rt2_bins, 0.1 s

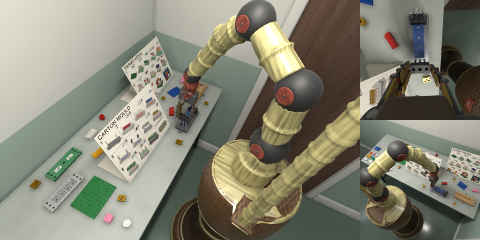R 458 -178 123, 0 1 -100, -99 -16 0, 57. Base. Camera 99 542 993, 31 -58 -75, -81 -58 11

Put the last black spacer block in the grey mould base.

0 128 127 127 128 128 128 163 128 128 128
